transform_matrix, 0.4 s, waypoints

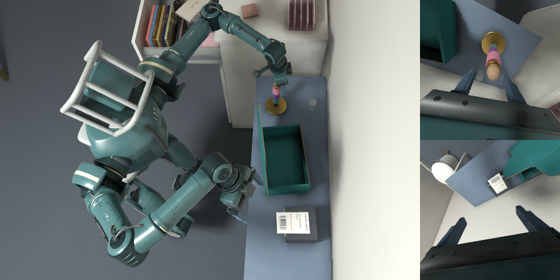R 522 -91 386, 44 0 -90, 0 100 0, 110. L 435 449 176, 16 8 -98, -46 89 0, 61. Base. Camera 653 -362 1456, -27 34 -90, 91 40 -13
right matrix: -0.899 -0.001 0.438 0.522 -0.001 1.000 0.000 -0.091 -0.438 0.000 -0.899 0.386; gripper: 0.110
left matrix: -0.874 -0.460 0.156 0.435 -0.452 0.888 0.083 0.449 -0.177 0.002 -0.984 0.176; gripper: 0.061
base: 0.000 0.000 0.000

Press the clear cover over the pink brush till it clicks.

right matrix: -0.899 -0.001 0.438 0.523 -0.001 1.000 0.000 -0.091 -0.438 0.000 -0.899 0.386
left matrix: -0.825 -0.527 0.204 0.526 -0.510 0.850 0.133 0.456 -0.243 0.006 -0.970 0.125
